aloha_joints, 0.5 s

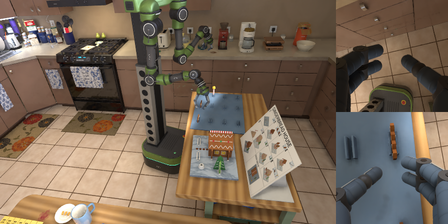R joints -7 -13 119 -22 -66 166, 452 -281 84, 5 -50 -86, -98 -19 5, 25, tips 0 -22 145, 12 20 147, -12 20 147. L joints 61 -6 137 11 -99 109, 229 574 205, -26 48 -84, 95 -2 -30, 24, tips 0 21 145, 12 -20 147, -12 -20 146. Torso joints 752. Base. Camera 833 -1500 942, -38 72 -57, 90 43 -6
[1.061, -0.102, 2.391, 0.190, -1.733, 1.901, 0.19, 0.000, 0.021, 0.145, 0.012, -0.020, 0.147, -0.012, -0.020, 0.146, -0.128, -0.225, 2.082, -0.385, -1.151, 2.898, 0.20, 0.000, -0.022, 0.145, 0.012, 0.020, 0.147, -0.012, 0.020, 0.147, 0.752, 0.000, 0.000, 0.000]

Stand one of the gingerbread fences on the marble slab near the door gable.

[1.060, -0.102, 2.391, 0.190, -1.733, 1.901, 0.19, 0.000, 0.022, 0.145, 0.012, -0.020, 0.147, -0.012, -0.020, 0.146, -0.071, -0.239, 2.061, -0.351, -1.098, 2.856, 0.20, 0.000, -0.022, 0.145, 0.012, 0.020, 0.147, -0.012, 0.020, 0.147, 0.752, 0.000, 0.000, 0.000]
